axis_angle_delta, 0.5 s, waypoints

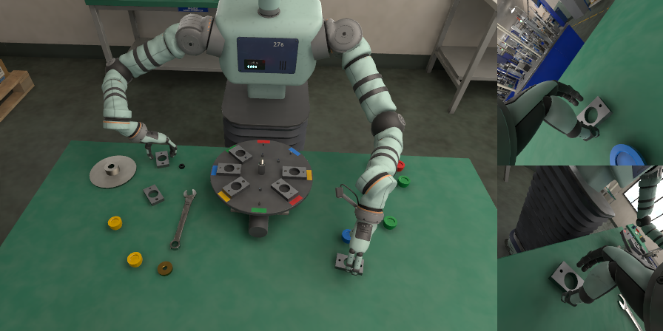R 308 -337 28, 0 0 -100, -32 95 0, 53, tips 12 6 105, 18 71 105, 3 72 105. L 660 239 35, 0 0 -100, -98 22 0, 55, tips 13 -6 105, 18 -73 105, 3 -73 105. Base. Camera 1142 18 822, -71 -6 -70, -7 100 -1

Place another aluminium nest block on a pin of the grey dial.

right position: 0.0 0.0 -1.4; gripper: 3.7; thumb: 0.0 0.8 0.0; index: 0.0 -1.0 0.0; middle: 0.0 -1.0 0.0
left position: 0.0 0.0 0.0; gripper: 5.5; thumb: 0.0 0.0 0.0; index: 0.0 0.0 0.0; middle: 0.0 0.0 0.0
base: 0.0 0.0 0.0
